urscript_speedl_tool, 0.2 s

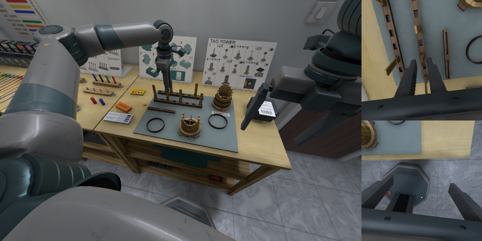R 250 275 192, 0 100 0, 93 0 -38, 128. L -73 397 585, 0 100 0, -21 0 -98, 22. Base. Camera 520, 0 76 65, 100 0 0

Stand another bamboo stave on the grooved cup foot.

speedl(in_tool([0.000, 0.000, 0.000, 0.00, 0.00, 0.00]), a=5) # right
rq_move(0) # right
speedl(in_tool([0.000, -0.003, 0.006, 0.00, 0.00, 0.00]), a=5) # left
rq_move(210) # left
set_base([0.000, 0.000, 0.00])
